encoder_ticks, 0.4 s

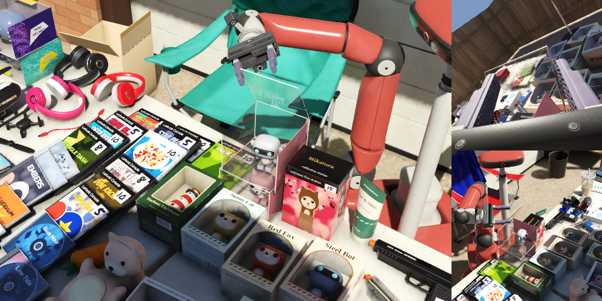R joints 12 -9 -3 93 91 97 -60, 400 136 1079, 13 99 2, 91 -11 -41, 65. Torso joints 189. Camera 648 1192 1756, -13 -76 -64, -99 17 0
2188,1949,2017,3110,3089,3155,1360,65,189

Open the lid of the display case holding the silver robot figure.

2214,1909,1969,3111,3060,3224,1192,65,189
